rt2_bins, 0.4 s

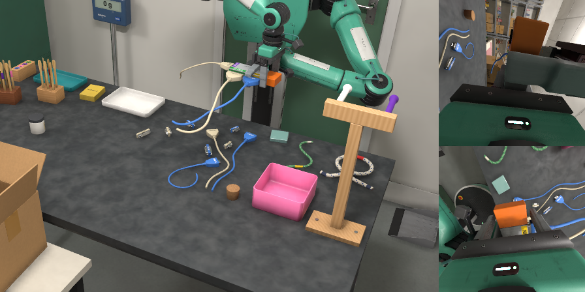R 537 90 233, 1 0 -100, 96 -27 1, 79. L 566 29 234, 98 -21 0, 0 -1 100, 26. Camera 2146 279 1003, -82 -17 -54, -23 97 4

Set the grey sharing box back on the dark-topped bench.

0 128 128 128 128 128 128 167 128 128 128 128 128 128 253
